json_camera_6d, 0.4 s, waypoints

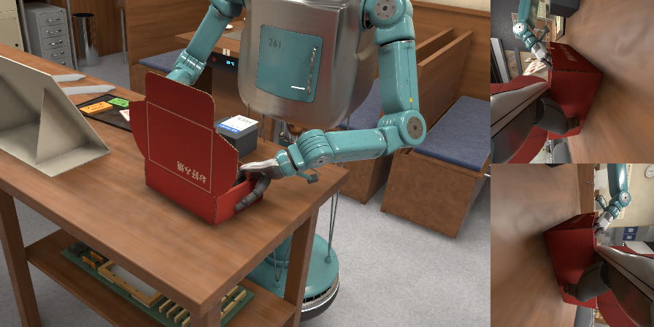R -209 11 1190, -41 90 -15, 79 27 -55, 5, tips 13 39 123, 21 60 124, 4 59 126. L -17 98 1056, -49 86 -9, 79 40 -46, 5, tips 13 -43 123, 21 -63 124, 5 -64 125. Base. Camera 630, 6 -87 -48
{"right": {"position": [-0.209, 0.011, 1.190], "rotation": [0.453, 0.339, 0.825, 0.792, 0.272, -0.546], "gripper": 0.005, "thumb": [0.013, 0.039, 0.123], "index": [0.021, 0.060, 0.124], "middle": [0.004, 0.059, 0.126]}, "left": {"position": [-0.017, 0.098, 1.056], "rotation": [0.361, 0.301, 0.883, 0.791, 0.402, -0.460], "gripper": 0.005, "thumb": [0.013, -0.043, 0.123], "index": [0.021, -0.063, 0.124], "middle": [0.005, -0.064, 0.125]}, "base": [0.000, 0.000, 0.000]}

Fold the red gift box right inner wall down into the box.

{"right": {"position": [-0.235, -0.013, 1.235], "rotation": [0.400, 0.311, 0.862, 0.846, 0.236, -0.478], "gripper": 0.000, "thumb": [0.015, 0.053, 0.118], "index": [0.021, 0.053, 0.121], "middle": [0.005, 0.052, 0.122]}, "left": {"position": [-0.025, 0.070, 1.107], "rotation": [0.304, 0.284, 0.909, 0.840, 0.371, -0.396], "gripper": 0.000, "thumb": [0.015, -0.057, 0.118], "index": [0.020, -0.057, 0.123], "middle": [0.005, -0.054, 0.122]}, "base": [0.000, 0.000, 0.000]}
